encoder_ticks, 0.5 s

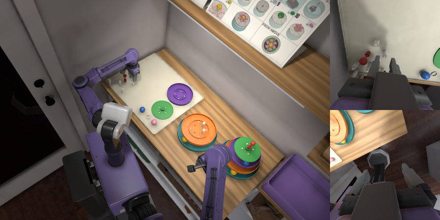R joints 152 52 67 109 2 -132 104, 370 -206 366, 0 0 -100, 0 -100 0, 94. L joints 124 107 65 97 -56 -121 48, 353 610 89, 0 0 -100, 26 -97 0, 31. Torso joints 742. Base. Camera 5 -383 1367, 29 45 -84, 90 -43 8
3779,2640,2815,3294,2074,543,3234,94,3456,3262,2783,3146,1405,668,2596,31,742,0,0,2048

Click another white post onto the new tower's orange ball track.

3779,2639,2815,3294,2074,543,3234,94,3456,3266,2759,3143,1376,705,2572,31,742,0,0,2048
